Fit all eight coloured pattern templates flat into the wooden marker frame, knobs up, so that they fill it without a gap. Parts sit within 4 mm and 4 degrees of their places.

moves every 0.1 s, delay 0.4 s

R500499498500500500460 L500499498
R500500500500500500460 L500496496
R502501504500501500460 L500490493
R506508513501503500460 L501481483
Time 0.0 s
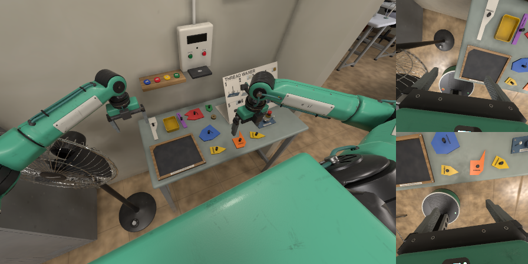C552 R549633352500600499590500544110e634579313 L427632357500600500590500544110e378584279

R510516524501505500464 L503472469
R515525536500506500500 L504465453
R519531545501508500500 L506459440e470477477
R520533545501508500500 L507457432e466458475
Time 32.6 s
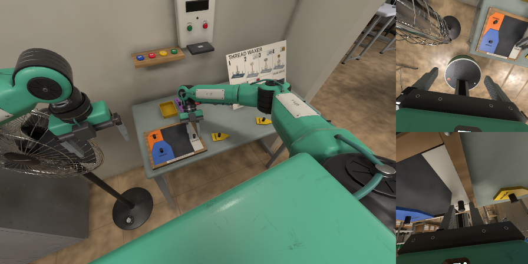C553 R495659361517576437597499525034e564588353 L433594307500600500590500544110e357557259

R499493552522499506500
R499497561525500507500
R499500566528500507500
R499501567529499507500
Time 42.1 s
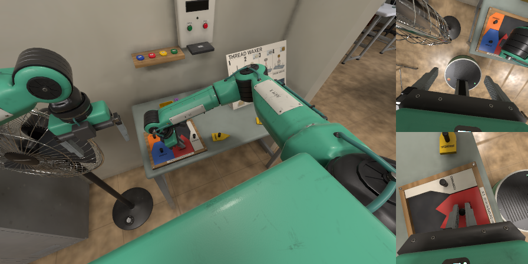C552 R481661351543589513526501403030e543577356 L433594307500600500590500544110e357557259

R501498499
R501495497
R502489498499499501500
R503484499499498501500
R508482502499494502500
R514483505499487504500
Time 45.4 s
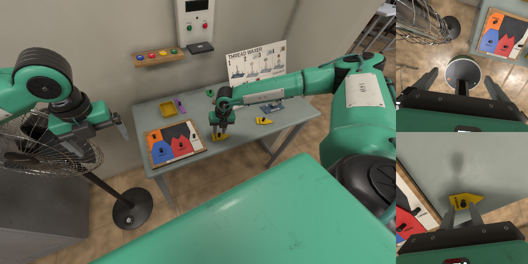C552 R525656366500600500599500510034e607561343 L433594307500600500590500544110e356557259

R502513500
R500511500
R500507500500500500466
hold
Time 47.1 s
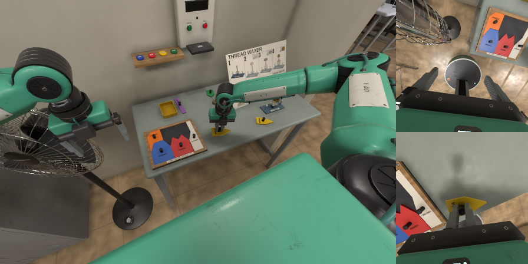C552 R524651367500600500600500505014e608561342 L433594308500600500590500544110e356557260

R440499499500534501500
R440499499500534501500e442506517
R440498499500534501500e443505513
R441498499501534501500e442505510
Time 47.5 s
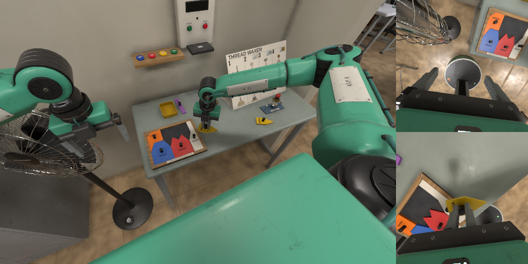C552 R505646367501600500595499469014e595559350 L433594308500600500590500544110e357557259

R446501499501532501500
R453505499500528501500
R465508500500520501500
R477515499500513500500
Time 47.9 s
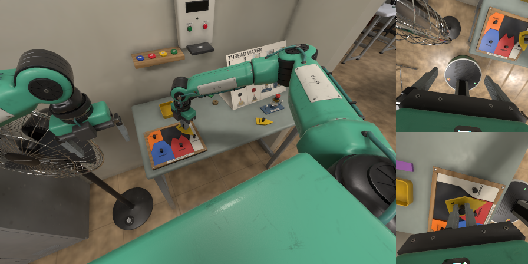C553 R480647367500600500568499427014e572563357 L433595307500600500590500544110e357558259

R489518499500507500500
R496518499
R501514499
R501509500
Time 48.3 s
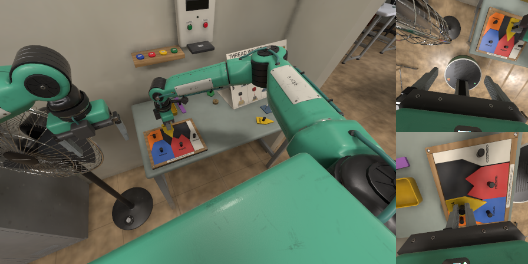C552 R463648367500600500539500408014e553564358 L433593307500600500590500544110e357557259

R501504500
hold
hold
hold
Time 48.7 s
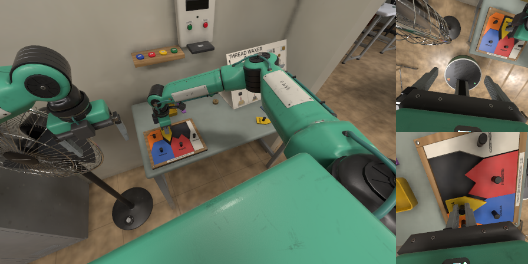C553 R460655366500600500535500406014e548568358 L433593307500600500590500544110e357557259

R500499499
hold
R500501499501501500500
R500504499
R500505499500501499500
R501504500
R501503500
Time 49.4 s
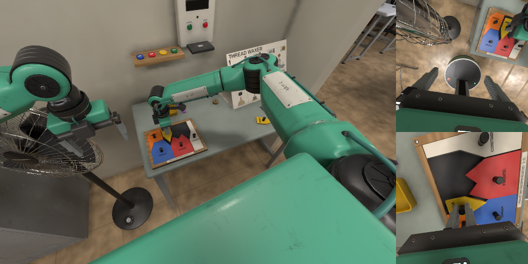C552 R460656367500600500535500406014e548569358 L433593307500600500590500544110e357557259

R501503500
R501503499
R501503497
R501502495
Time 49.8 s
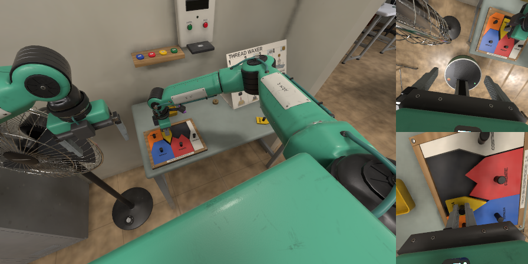C553 R460659367501600500534500406014e547570358 L433593307500600500590500544110e357557259

R501501494
R501500493
R501500493
R501501495
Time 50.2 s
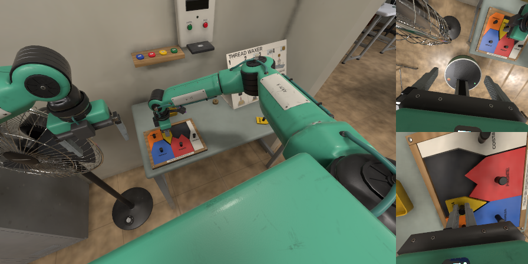C553 R460660366501600500534500406014e547571357 L433593307500600500590500544110e357557259

hold
R500501498
hold
hold
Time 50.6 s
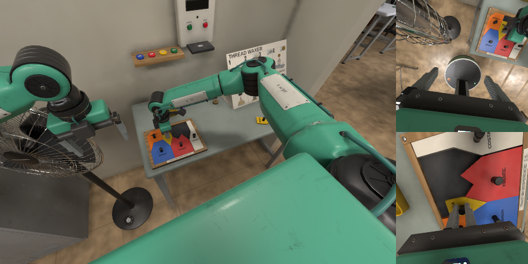C553 R461661364501600501534500406014e547571357 L433593307500600500590500544110e357557259

R500499499
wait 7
R500499499500500500520
hold
hold
hold
hold
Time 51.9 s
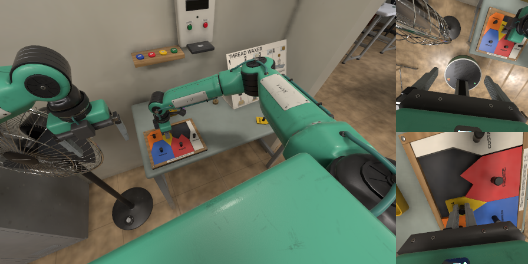C553 R461661364501600500534500406015e547572357 L433593307500600500590500544110e357557259

R501496499
R501492498
R502486499
R505482500500498500500
R514480502500495500500
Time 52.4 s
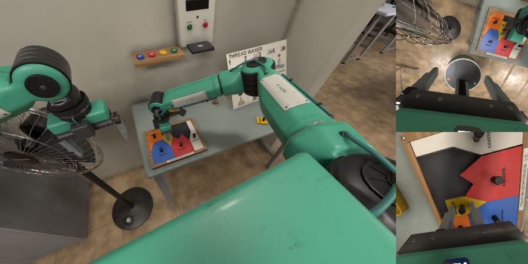C552 R461661364501600500534500406034e547572357 L433593307500600500590500544110e357557259

R525482504500493500500
R540486508500489500500
R553491510500485500500
R562496512500482500500
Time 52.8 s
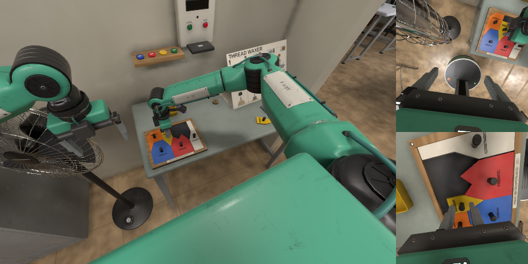C552 R462655364501600500536500407034e549569358 L433593307500600500590500544110e357557259

R564499513500481500500e556493490
R564500513500481500500e554493487
R564499513500481500500e552494484
R564500512500481499500e551495481
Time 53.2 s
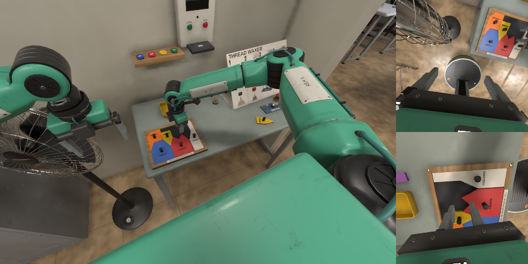C553 R480650368501600501552500414034e565565358 L433593307500600500590500544110e357557259

R565499513500481499500e549496478
R565499513500481500500e546495476
R564500512500481500500
R564499512500481499500
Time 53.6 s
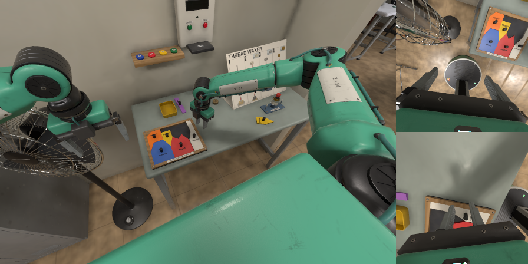C552 R507650374500600501573500432034e589562352 L433593307500600500590500544110e357557259

R564499513500481499500
R564499513500481499500
R564499513501481500500
R564500513501481500500
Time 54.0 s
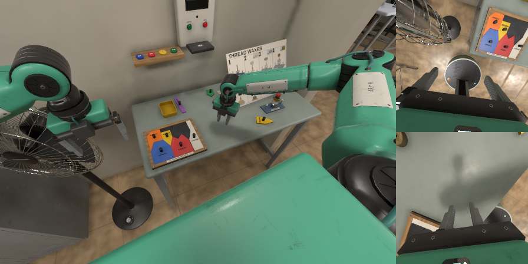C552 R534650379500600501589501455034e609559341 L433593307500600500590500544110e356557259

R563501512500482499500
R559504511500483499500e515498483
R551506510500484499500
R538507507501488499500
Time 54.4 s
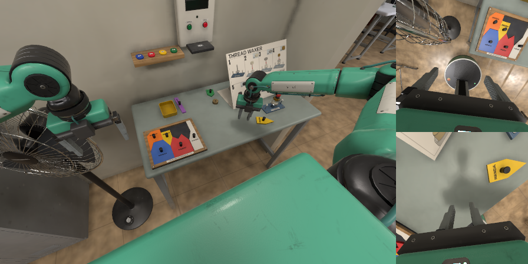C552 R561650385499600501598501481034e624559329 L433593308500600500590500544110e356557259

R525507504500492499500
R512505502
R504503500
R500502499501500500500
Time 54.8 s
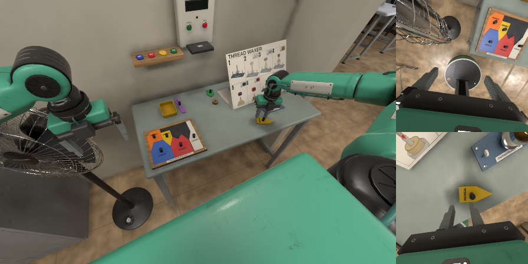C552 R584653390500600500600500505034e632559320 L433593308500600500590500544110e356557259

hold
hold
hold
R500499501
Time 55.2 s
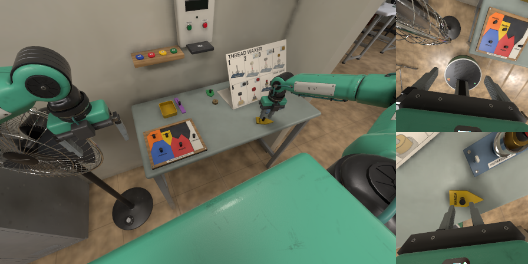C552 R589656391500600500600500509034e633560319 L433593308500600500590500544110e356557259

R500501503
R500505504499499500500
R500508504
R500510502
R500510500
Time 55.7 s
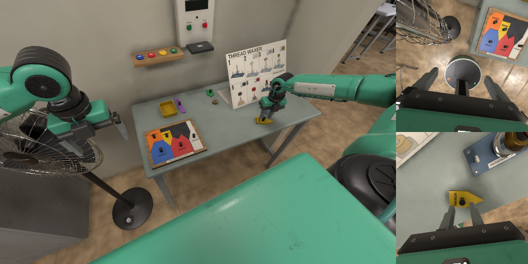C552 R589656392500600501600500509034e632560319 L433593308500600500590500544110e356557259

R500508499
R499505499501500500466
hold
hold
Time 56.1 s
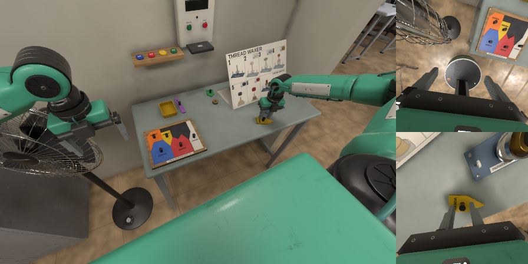C552 R589660393500600499599500510034e631561321 L433593308500600500590500544110e356557259

hold
R500497499
R500493499
R500486499
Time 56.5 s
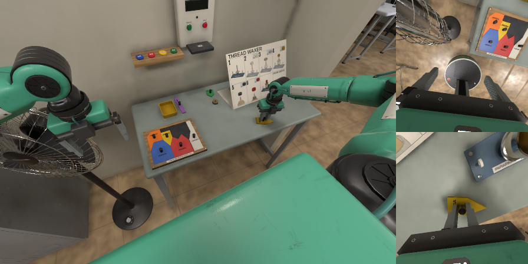C552 R589663393500600500599500510015e630561322 L433593308500600500590500544110e356557259

R499478498
R497471498500501500500
R491469497499503500500
R482471496499505500500
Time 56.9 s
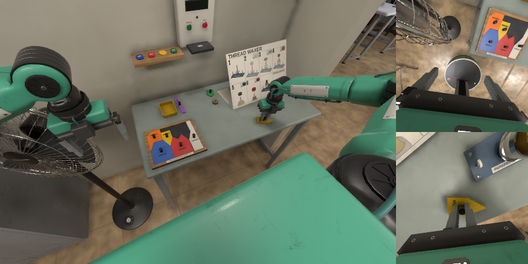C552 R589661393500600500599500510015e630561322 L433593307500600500590500544110e356557259

R468479494500509499500
R455487491500512500500e488496516
R444493489500515500500e482496523
R440496488500517500500e477498526
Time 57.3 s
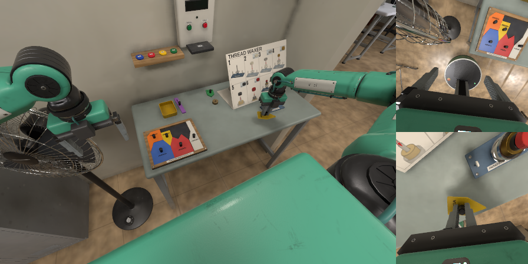C552 R587650393499600500600501507015e632560319 L433593308500600500590500544110e356557259

R438498487500518500500e473500528
R437498488500518501500e470500529
R437499488500517501500e465500531
R437499487500517501500
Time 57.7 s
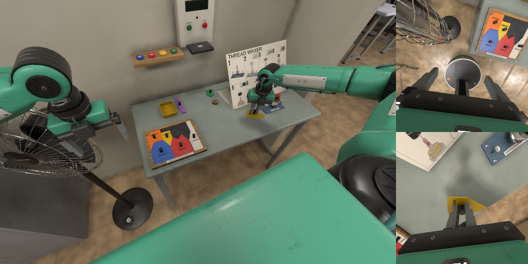C552 R567645390500600500599500489015e629558324 L433593308500600500590500544110e356557259

R438498487500518501500
R438498487500518501500
R438499488500518500500
R437499488500517500500e450500526
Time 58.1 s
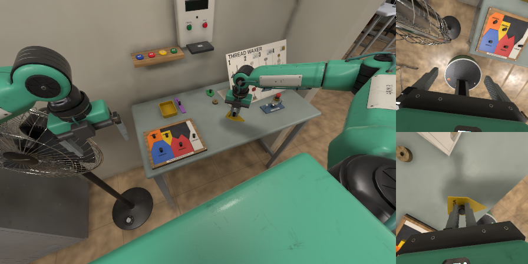C552 R541645385501600500593500464015e617558336 L433593308500600500590500544110e356557259

R437499488500517501500
R438498488500518501500
R444500488500517501500
R450504490500514500500
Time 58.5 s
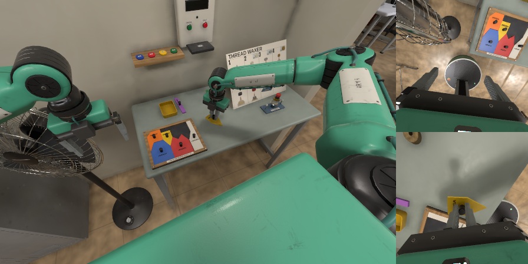C552 R516645380501600500581500441015e600559347 L433593307500600500590500544110e356557259

R463509493500510500500
R476514494500507500500
R489517497
R497518499500501501500
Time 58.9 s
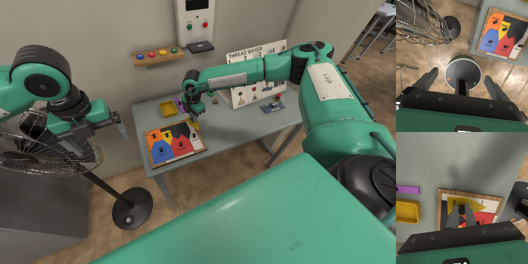C553 R491646376500600500564500423015e580560355 L433593307500600500590500544110e357557259

R500515499
R501510499
hold
hold
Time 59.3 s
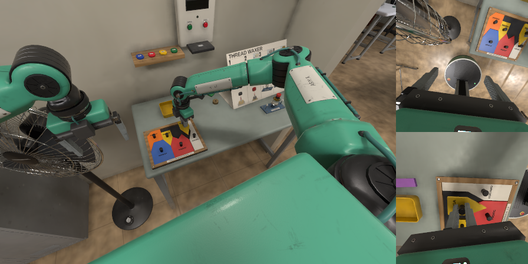C553 R482652374501600500557499418015e569564357 L433593307500600500590500544110e357557259

R500499499
hold
hold
hold
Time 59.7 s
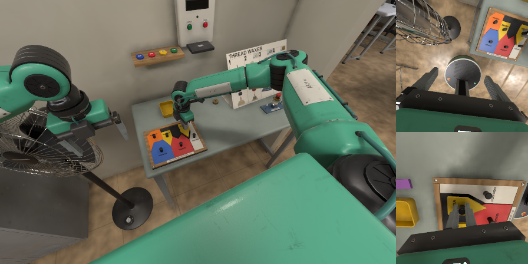C553 R482656374500600499557500418015e568566357 L433593307500600500590500544110e357557259

hold
R501498500
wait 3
R500501499
R500503499501500499500e493499501
R500504500
R500504500
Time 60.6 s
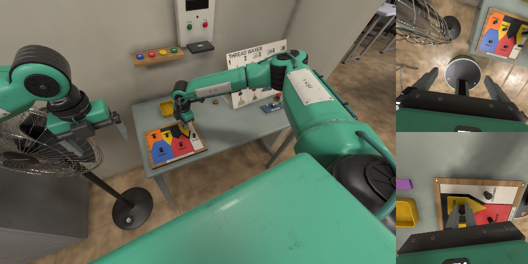C553 R482656374500600499557500418015e568566357 L433593307500600500590500544110e357557259

R501505499
R501504499
R500503499
R501503499
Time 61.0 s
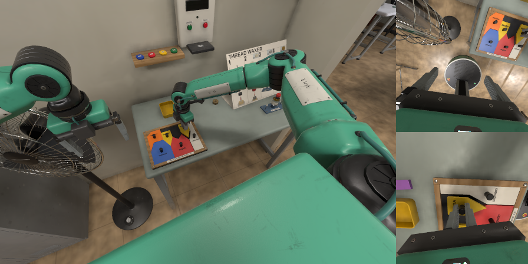C552 R482658375501600500557500418015e567566357 L433593307500600500590500544110e357557259

R502502498
R503502497
R503501496
R503501496
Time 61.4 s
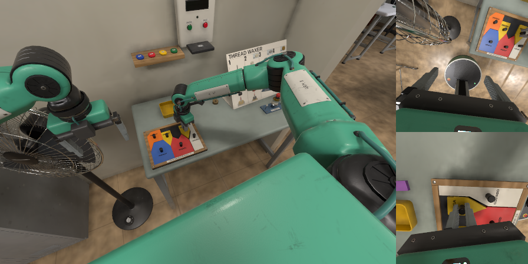C553 R482660374501600500557500418015e566567357 L433593307500600500590500544110e357557259

hold
R501501499
hold
hold
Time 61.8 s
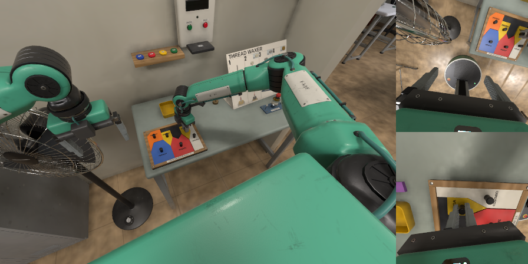C553 R483661374501600500557500418015e567568357 L433593307500600500590500544110e357557259

R501501499500500499520
hold
hold
hold
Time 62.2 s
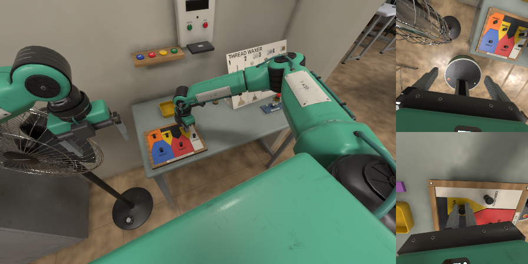C552 R483661373501600500557500418015e567568357 L433593307500600500590500544110e357557260

R500498499
R500495499
R500492499
R501487500
R502483502
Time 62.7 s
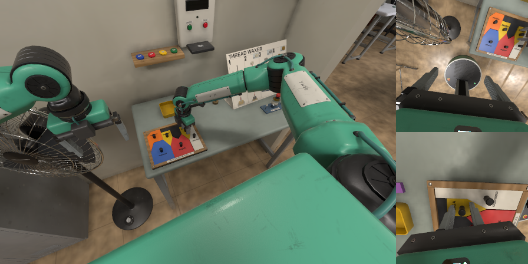C553 R484662373502600500557499418035e567568357 L433593307500600500590500544110e357557259

R506481510501499499500
R510482519502498497500
R517486532504496494500
R522490545506494492500
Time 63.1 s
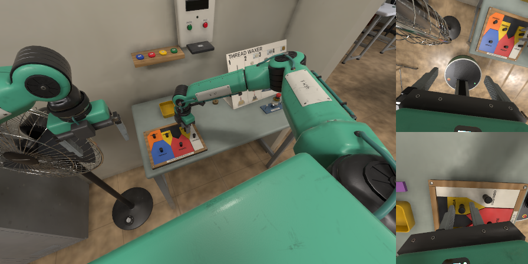C553 R484659373501600500557499418035e568567357 L433593307500600500590500544110e357557259

R526495553507493491500
R527496557508492491500
R528497558509492491500e488495502
R529497559509492491500e487499502
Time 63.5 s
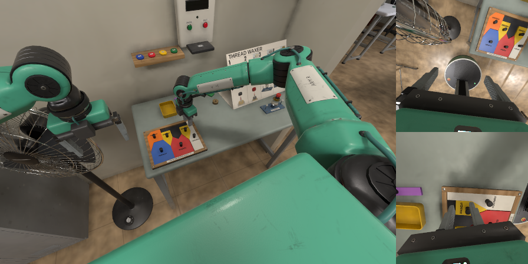C552 R488652382506600504560500420035e569563357 L433593307500600500590500544110e357557259

R528497559510493491500e487502501
R528498559510493492500e484505502
R527498560510492492500
R527499559510492492500
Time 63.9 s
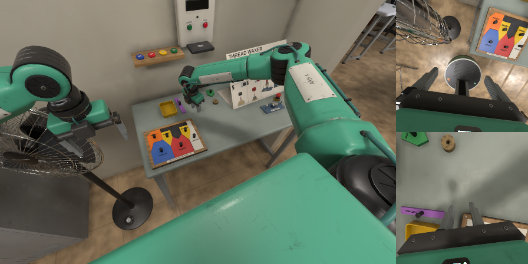C553 R499651405517597515568499427035e567561358 L433593307500600500590500544110e357557259

R526501555510493493500
R524503550509493494500
R518506537508494495500
R511507525506496497500
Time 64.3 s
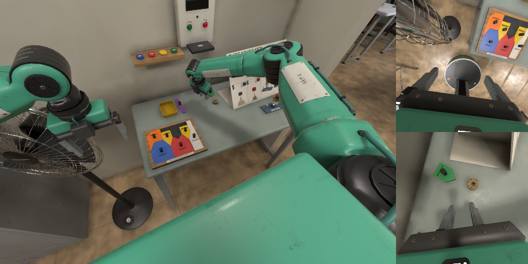C553 R510650430526592529576500435035e562561358 L433593307500600500590500544110e357557259

R506506513504498498500
R502503504
R500502499
hold
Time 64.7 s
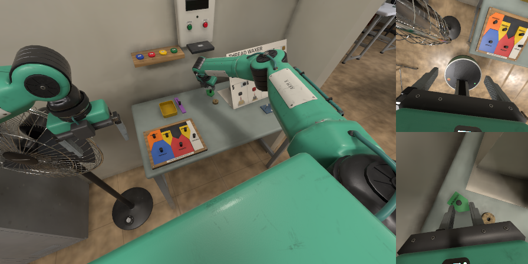C553 R520652452531585543582500442035e553569358 L433593307500600500590500544110e357557259

hold
hold
hold
hold
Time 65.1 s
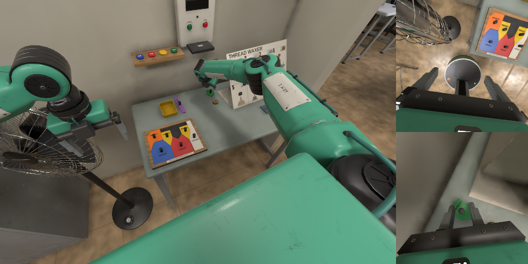C553 R521654455531584545582500443035e552570358 L433593307500600500590500544110e357557259

R500498498
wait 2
R500503500
R499508502499499500500
R499513502
R500513501500500500500
R500511499
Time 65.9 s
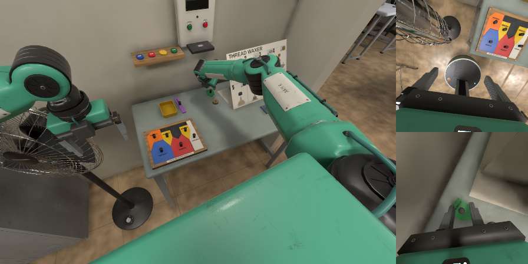C553 R521654455531584545582500443035e552570358 L433593307500600500590500544110e357557259

R501506498500500500466
hold
R500499498
hold
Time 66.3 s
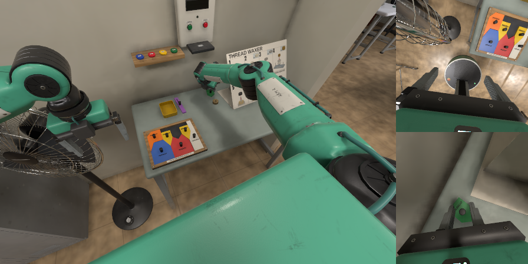C553 R521660456531584545583500444035e547575357 L433593307500600500590500544110e357557259

R500498498
R500493498
R500486498
R501477498
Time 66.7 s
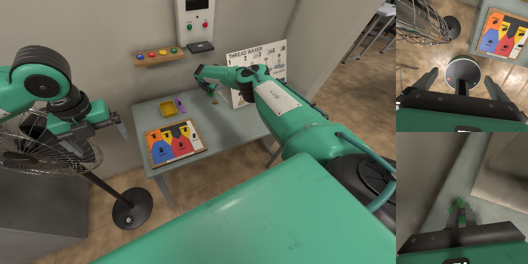C553 R521662456531584544583499444015e546577356 L433593307500600500590500544110e357557259

R500472496
R496469491
R491472482500499499500
R484479470500498498500
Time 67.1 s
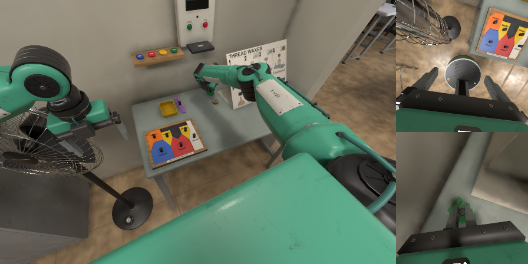C553 R521659456531584545583500444015e547575357 L433593307500600500590500544110e357557259

R477486459500497498500
R472493450500496498500
R469497446500496498500
R468499444500496497500
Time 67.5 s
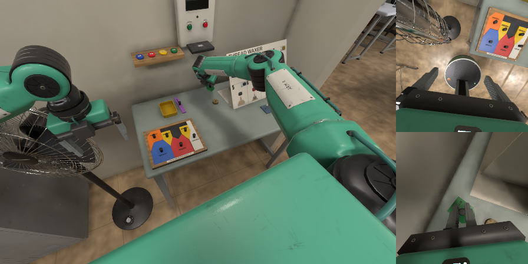C553 R519648453531584545583499445015e554566358 L433593307500600500590500544110e357557259

R467500443500496497500
R467500443501496497500e484493501 Le500501501
R466500443501496497500
R467499444500496497500
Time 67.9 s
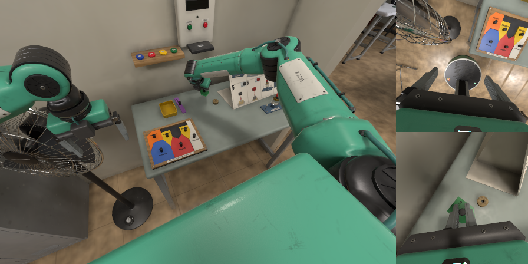C553 R508644434531583547586498449015e560558358 L433593307500600500590500544110e357557259

R467500443500496497500
R467500443500496497500
R468500444501495497500
R471501448501496498500
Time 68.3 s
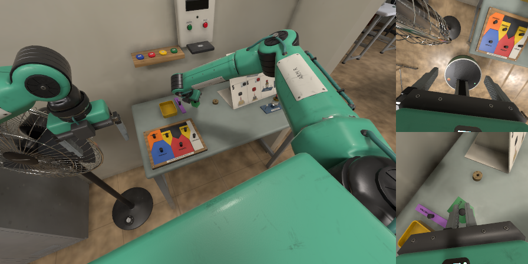C553 R495645411531580551589495454015e556554359 L433593307500600500590500544110e357557259

R474503454500497498500
R481508466500498498500
R488512478500498499500
R495516489
